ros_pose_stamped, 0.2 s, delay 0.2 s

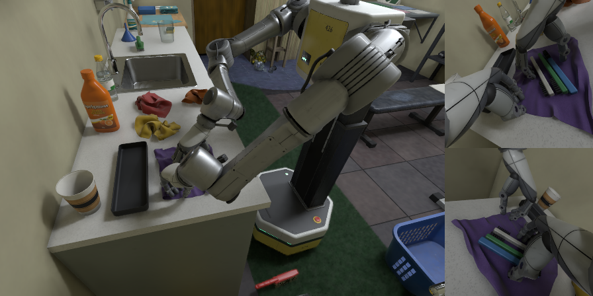R 648 198 933, -1 2 -100, 93 37 0, 73, tips 11 7 134, 25 96 135, 6 96 135, -12 96 132. L 708 299 933, -2 -3 -100, -55 83 -1, 12, tips 16 -37 134, 25 -65 135, 6 -65 135, -11 -65 132. Base. Camera 727 755 1505, -23 -72 -66, -96 28 3
right_pose: {position: {x: 0.6476, y: 0.1982, z: 0.9332}, orientation: {x: -0.562, y: -0.827, z: -0.005, w: 0.007}}
right_gripper: {position: 0.0729}
right_thumb: {thumb_x: 0.0114, thumb_y: 0.0066, thumb_z: 0.1340}
right_index: {index_x: 0.0246, index_y: 0.0958, index_z: 0.1354}
right_middle: {middle_x: 0.0064, middle_y: 0.0956, middle_z: 0.1353}
right_ring: {ring_x: -0.0116, ring_y: 0.0962, ring_z: 0.1316}
left_pose: {position: {x: 0.7080, y: 0.2990, z: 0.9331}, orientation: {x: 0.289, y: -0.957, z: 0.012, w: 0.016}}
left_gripper: {position: 0.0117}
left_thumb: {thumb_x: 0.0162, thumb_y: -0.0367, thumb_z: 0.1344}
left_index: {index_x: 0.0245, index_y: -0.0647, index_z: 0.1350}
left_middle: {middle_x: 0.0064, middle_y: -0.0646, middle_z: 0.1350}
left_ring: {ring_x: -0.0114, ring_y: -0.0650, ring_z: 0.1316}
base: {forward: 0.0000, left: 0.0000, turn_left: 0.000}

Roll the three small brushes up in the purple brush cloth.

right_pose: {position: {x: 0.6475, y: 0.1983, z: 0.9337}, orientation: {x: -0.562, y: -0.827, z: -0.005, w: 0.007}}
right_gripper: {position: 0.0730}
right_thumb: {thumb_x: 0.0115, thumb_y: 0.0062, thumb_z: 0.1340}
right_index: {index_x: 0.0246, index_y: 0.0962, index_z: 0.1354}
right_middle: {middle_x: 0.0064, middle_y: 0.0951, middle_z: 0.1353}
right_ring: {ring_x: -0.0117, ring_y: 0.0966, ring_z: 0.1316}
left_pose: {position: {x: 0.7080, y: 0.2990, z: 0.9308}, orientation: {x: 0.290, y: -0.957, z: 0.012, w: 0.016}}
left_gripper: {position: 0.0120}
left_thumb: {thumb_x: 0.0158, thumb_y: -0.0364, thumb_z: 0.1344}
left_index: {index_x: 0.0246, index_y: -0.0649, index_z: 0.1350}
left_middle: {middle_x: 0.0064, middle_y: -0.0642, middle_z: 0.1346}
left_ring: {ring_x: -0.0114, ring_y: -0.0650, ring_z: 0.1317}
